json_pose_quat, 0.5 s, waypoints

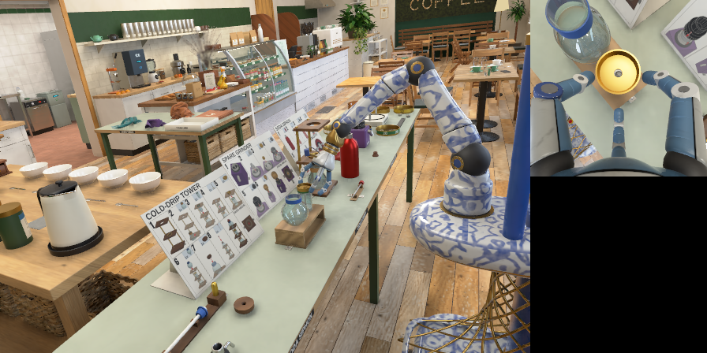R 586 47 948, 37 44 -82, 39 -87 -29, 76, tips 0 -47 146, 40 23 147, -40 23 147. Base. Camera 84 1285 1535, 46 -81 -36, -89 -45 -12
{"arm": {"position": [0.586, 0.047, 0.948], "rotation": [0.196, -0.939, -0.162, -0.231], "gripper": 0.076, "thumb": [0.000, -0.047, 0.146], "index": [0.040, 0.023, 0.147], "middle": [-0.040, 0.023, 0.147]}, "base": [0.000, 0.000, 0.000]}

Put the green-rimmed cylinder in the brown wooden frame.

{"arm": {"position": [0.595, 0.058, 0.918], "rotation": [0.192, -0.940, -0.160, -0.233], "gripper": 0.075, "thumb": [0.000, -0.045, 0.146], "middle": [-0.039, 0.022, 0.147]}}
